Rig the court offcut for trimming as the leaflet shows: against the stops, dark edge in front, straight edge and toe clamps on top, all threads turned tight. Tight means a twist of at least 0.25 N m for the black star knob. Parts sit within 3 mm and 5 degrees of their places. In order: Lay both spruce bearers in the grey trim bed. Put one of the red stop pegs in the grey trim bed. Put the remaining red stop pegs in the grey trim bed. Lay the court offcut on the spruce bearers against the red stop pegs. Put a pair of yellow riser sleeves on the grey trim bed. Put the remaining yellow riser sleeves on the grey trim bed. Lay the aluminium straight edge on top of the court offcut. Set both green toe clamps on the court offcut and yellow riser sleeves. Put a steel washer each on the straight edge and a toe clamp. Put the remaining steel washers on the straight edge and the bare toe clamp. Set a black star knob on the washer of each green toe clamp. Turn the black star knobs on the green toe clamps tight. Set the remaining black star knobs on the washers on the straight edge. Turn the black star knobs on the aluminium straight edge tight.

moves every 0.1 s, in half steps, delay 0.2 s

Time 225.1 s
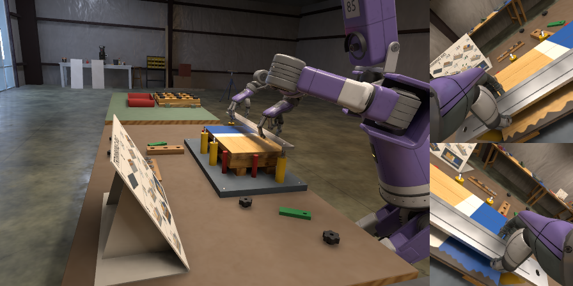C517 R534570604500600500404500471044t516516625i524576625m507576625r490542556e630525620 L558570525500600500596500529044t515483624i524423625m506423625r489457555e552509465

R500510500 Le502496503
R500510500 L500504500e504494505
R500508500 L501506502e504486502
R501508502 L501508502e505484504
R501508502 L500510500e505486504
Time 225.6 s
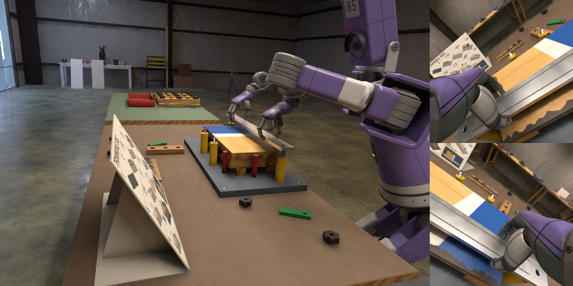C517 R534572604501600500404501471044t516516625i524576625m507576625r490542556e630526620 L558572525500600499596500529044t515483624i524423625m506423625r489457555e552508466

R500506500 L500508500e504486502
R502510499 L502510499e504492505
R500510500 L500508500e502494503
R500510500 L500510500e501502504
R500508500 L500510500e500504503
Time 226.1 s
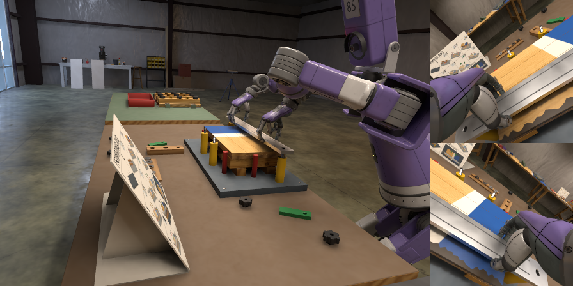C517 R534575604501600500404501471044t516516625i524576625m507576625r490542556e630527620 L558575525500600499596500529044t515483624i524423625m506423625r489457555e553505467

R499508498 L502510499
R502510499 L502510499
R502508499 L500508500
R500508500 L500508500
R500508500 L500508500
